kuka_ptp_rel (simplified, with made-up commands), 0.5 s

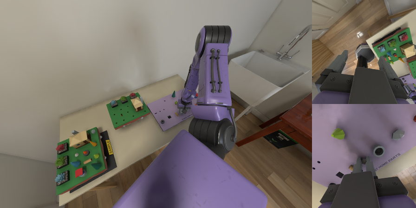R joints 137 40 -37 116 14 -10 -12, 270 -512 30, 0 0 -100, -75 -66 0, 16. L joints 153 85 46 117 54 132 -167, 400 390 341, 0 0 -100, 50 -87 0, 94. Torso joints 830. Base. Head -45 53. Camera 102 -53 718, 42 -43 -80, -71 -70 0

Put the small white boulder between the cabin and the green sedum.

R: PTP_REL {A1 3.80, A2 -8.52, A3 0.30, A4 4.11, A5 3.01, A6 -4.01, A7 4.54}
R: GRIP(0.0)
L: PTP_REL {A1 -0.08, A2 -0.04, A3 -0.04, A4 -0.17, A5 0.06, A6 -0.13, A7 -0.06}
